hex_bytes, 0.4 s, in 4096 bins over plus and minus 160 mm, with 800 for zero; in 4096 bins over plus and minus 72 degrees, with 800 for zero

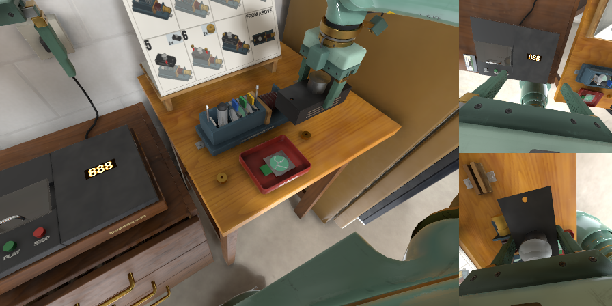R 197 319 404, 1 100 2, 51 1 -86, 76. L -301 189 271, 0 100 0, 89 0 45, 110. Base. Camera 454, 0 81 58, 100 0 0

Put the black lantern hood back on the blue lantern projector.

42863765A7FB802812673800800800800800800000800800800
